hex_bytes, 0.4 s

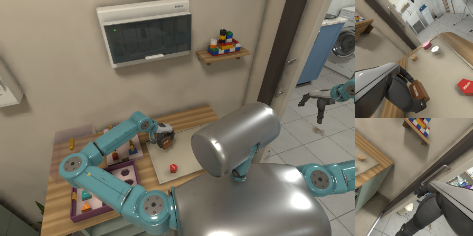R 556 571 662, 0 100 0, -19 0 98, 96, tips 15 -12 123, 21 106 124, 4 106 125. L -77 733 651, 0 100 1, -76 1 -65, 31, tips 15 -14 124, 15 -76 125, 6 -45 63. Base. Camera 826, -2 66 75, 100 3 0

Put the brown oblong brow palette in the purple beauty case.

8008008008008008000008008008008008008008008008008A5CB47FF80280495BD58800800800800800800800800800800800800
